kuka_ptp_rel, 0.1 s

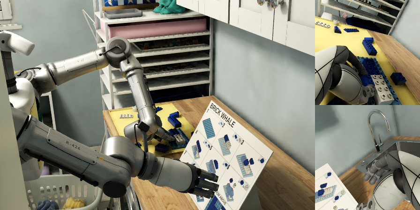R joints 24 133 -55 119 -42 -10 -129, 537 -514 244, 67 47 -57, 57 -82 0, 49, tips 13 18 134, 25 83 135, 7 84 136, -11 84 131. L joints 106 27 -119 101 -121 93 32, 652 147 30, 81 2 -59, 2 -100 0, 7, tips 18 -44 130, 15 -85 134, 7 -49 68, -11 -47 60. Torso joints 698. Base. Camera 220 -1362 796, 22 90 -36, 97 -25 -4

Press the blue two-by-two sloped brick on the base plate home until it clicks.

R: GRIP(49.3)
L: GRIP(5.3)
